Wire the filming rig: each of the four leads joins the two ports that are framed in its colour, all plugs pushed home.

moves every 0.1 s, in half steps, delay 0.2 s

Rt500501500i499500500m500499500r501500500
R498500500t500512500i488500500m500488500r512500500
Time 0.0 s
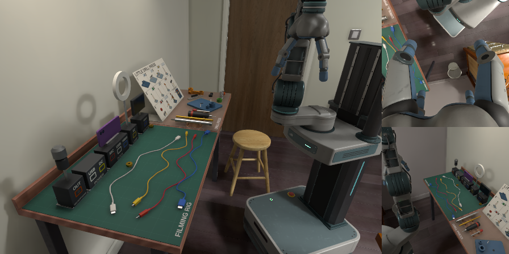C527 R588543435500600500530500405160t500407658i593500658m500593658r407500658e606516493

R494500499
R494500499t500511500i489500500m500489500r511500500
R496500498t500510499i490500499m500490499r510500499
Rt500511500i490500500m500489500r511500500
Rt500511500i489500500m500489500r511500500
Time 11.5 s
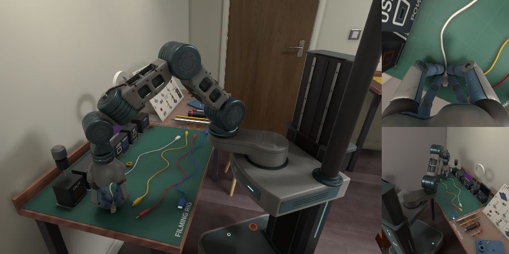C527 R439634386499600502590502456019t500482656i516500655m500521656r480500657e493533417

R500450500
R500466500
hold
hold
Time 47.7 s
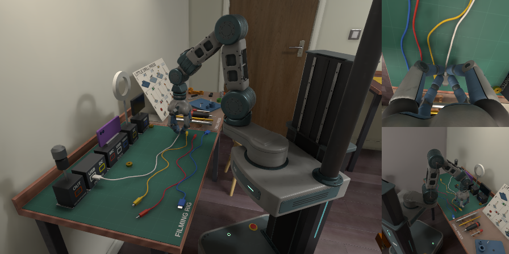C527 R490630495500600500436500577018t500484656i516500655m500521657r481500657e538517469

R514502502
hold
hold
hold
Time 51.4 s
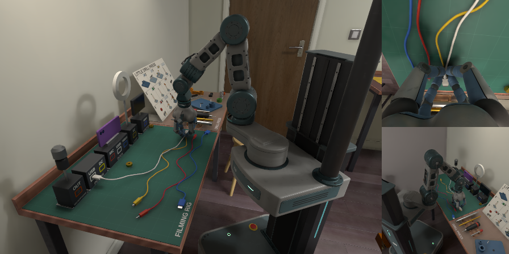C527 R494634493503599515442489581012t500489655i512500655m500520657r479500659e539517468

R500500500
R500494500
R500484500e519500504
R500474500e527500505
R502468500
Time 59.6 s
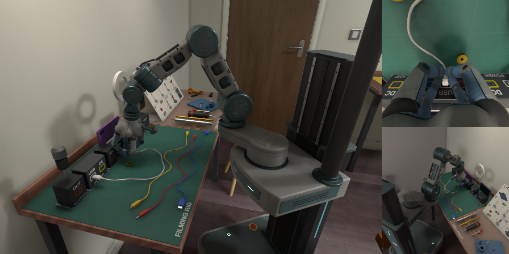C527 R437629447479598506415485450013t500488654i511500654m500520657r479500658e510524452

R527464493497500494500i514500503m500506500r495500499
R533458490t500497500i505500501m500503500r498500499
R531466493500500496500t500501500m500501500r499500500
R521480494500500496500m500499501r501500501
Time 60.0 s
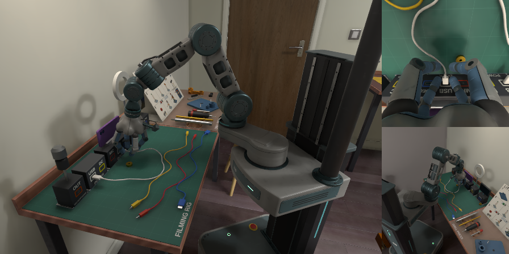C527 R441624446481598505414486450037t500471658i528500658m500527657r473500657e515522453

Ri499500500m500499500r501500501
R500500500i499500500
hold
R500496502r499500500
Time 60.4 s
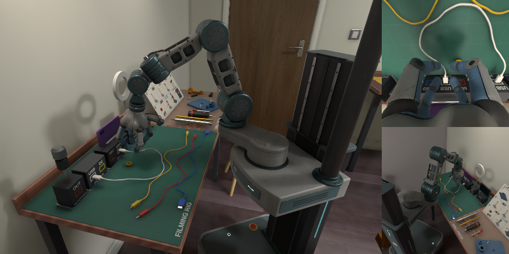C527 R445621445483598505414487450035t500473658i528500657m500527658r473500658e518520453

R507486505500508498500
R516474514500516498500
R531472529500526498500
R545478545498534496500
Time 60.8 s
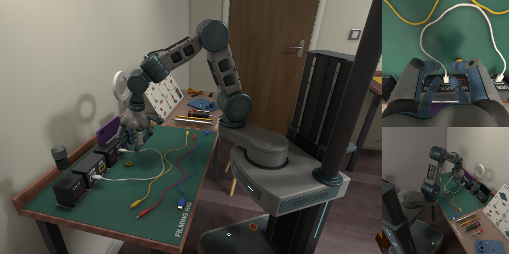C527 R446619446484599505412488454035t500473658i527500657m500527657r472500658e520520454

R554488555498538496500
R559494558498540496500
R561498558498540496500
R561500560498540496500
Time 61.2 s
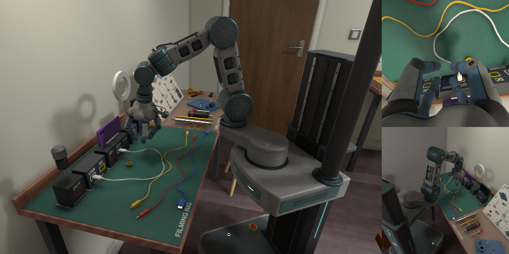C527 R455615456487599508403489477035t500473658i527500657m500527657r472500658e529517458

R561500562498540496500
R563500560498538496500e547498525
R563500560498538496500
R561500562498540496500
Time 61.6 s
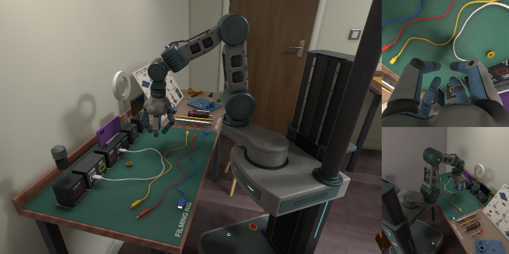C527 R469614469492599509401491506035t500473658i527500657m500527657r472500658e539516463

R559502560498540498500
R559506558498540498500
R558512556496540498500
R552522551496538498500
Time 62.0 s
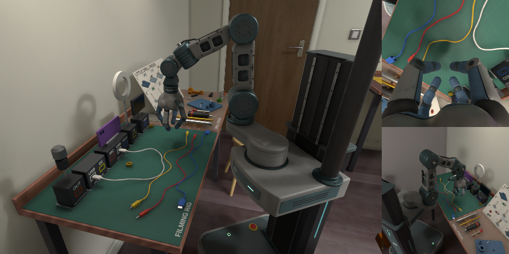C527 R482615481496600509407493535035t500473658i527500657m500527657r472500658e548516466

R543538544498538498500
R536550536498536498500
R527548527498530498500
R518536516498520500500
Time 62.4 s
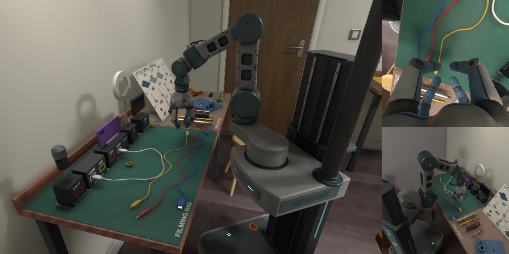C527 R492621492499600507420495560035t500473658i527500657m500527657r472500658e549516469

R509520507500510500500
R504506502500504500500
hold
hold
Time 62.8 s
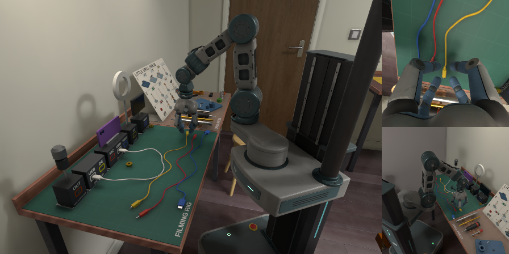C527 R496628495500600506429496570035t500473658i527500657m500527657r472500658e547516470

R500508500500504500500
R500518500500508500500
R500524500500510500500
R500524500500508500500
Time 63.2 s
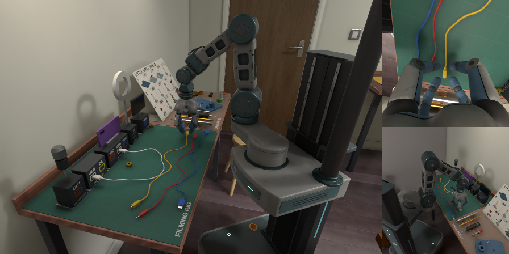C527 R496629495500600505430496572035t500473658i527500657m500527657r472500658e546517471

R500524498
R500522498t500507500i494500500m500495500r507500500
R500516500t500513500i488500500m500489500r513500500
Rt500513500i488500500m500489500r513500500
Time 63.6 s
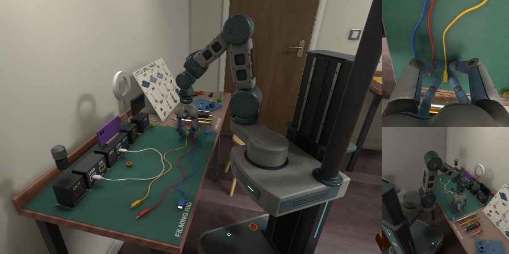C527 R496634495501600505434497575035t500473658i527500657m500527657r472500658e541517472

Rt500506499i492500500m500489500r506500499
Rt500505499i494500500m500501500r501500499
Rt500503498i496500498m500495497r507500497
Rt500506497i493500496m500491495r512500495
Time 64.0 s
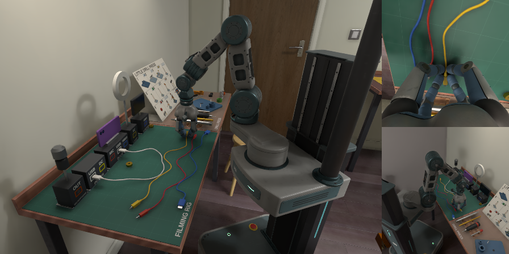C527 R496635495500600505433497575014t500485658i516500658m500518658r482500658e541517472

Rt500508496i489500493m500486493r516500493
Rt500506497
hold
Ri492500496
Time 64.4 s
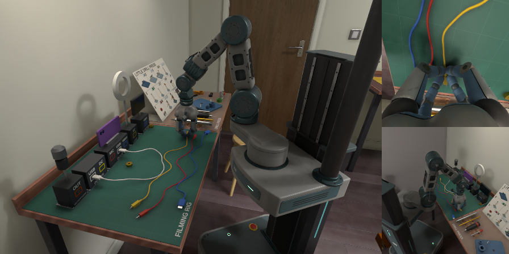C527 R496635495500600505434496575008t500490655i512500656m500517657r483500658e541517472

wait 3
R500498500
hold
R500494500
R500486500
